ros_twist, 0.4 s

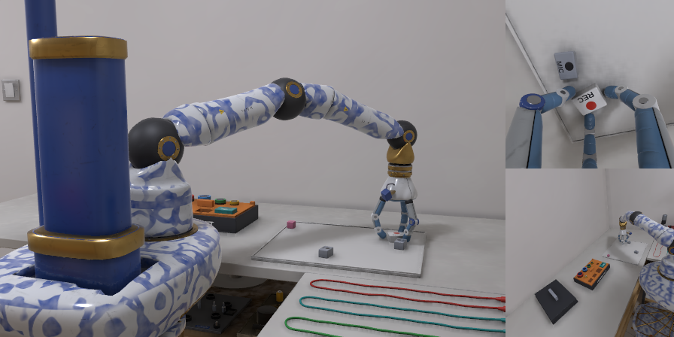R 517 -432 28, -1 1 -100, 71 70 0, 51, tips 0 -33 147, 29 17 147, -29 16 147. Base. Camera -862 -522 401, 93 32 -15, 33 -94 -1

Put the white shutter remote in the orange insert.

twist: {linear: {x: 0.000, y: 0.000, z: 0.000}, angular: {x: 0.00, y: 0.00, z: 0.00}}
gripper: {position: 0.027}
thumb: {thumb_x: 0.000, thumb_y: 0.020, thumb_z: 0.000}
index: {index_x: -0.017, index_y: -0.010, index_z: 0.000}
middle: {middle_x: 0.014, middle_y: -0.006, middle_z: 0.000}
cmd_vel: {linear: {x: 0.000, y: 0.000}, angular: {z: 0.000}}
